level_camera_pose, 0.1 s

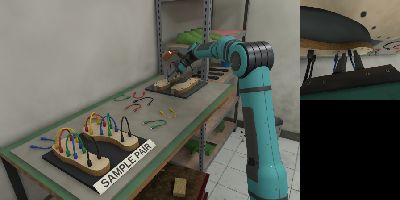R 95 428 1317, -71 70 4, -5 0 -100, 22. Camera 490, -2 39 92, 100 6 0
R524607579429570504495500400022

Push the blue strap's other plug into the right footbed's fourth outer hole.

R526605580430571505492499400022
